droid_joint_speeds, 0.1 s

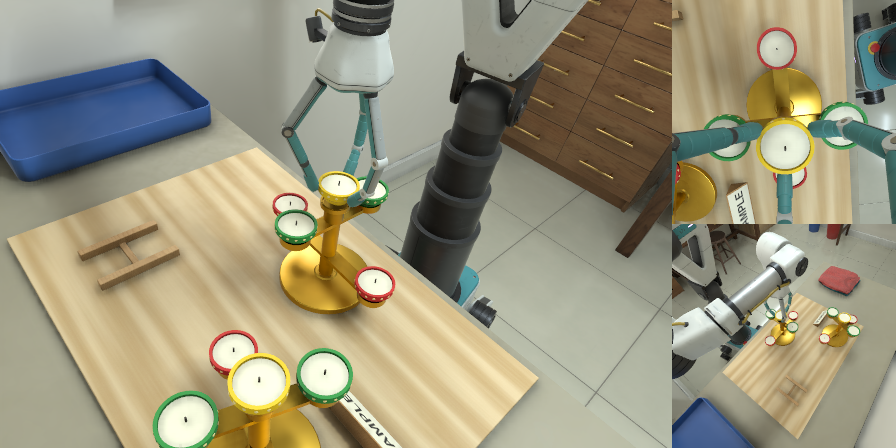R joints 91 30 -86 103 -90 94 120, 456 -22 192, 0 0 -100, -67 74 0, 48, tips 0 -29 199, 27 16 200, -26 16 199. Torso joints 353. Base. Camera 876 246 572, -63 -39 -67, -61 79 11

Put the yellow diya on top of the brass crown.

[-0.05, -0.02, -0.02, -0.08, 0.03, 0.00, -0.06, 0.81, 0.000, -0.026, 0.012, 0.043, 0.027, 0.010, -0.029, 0.020, 0.005, 0.000, 0.000, 0.000, 0.00]
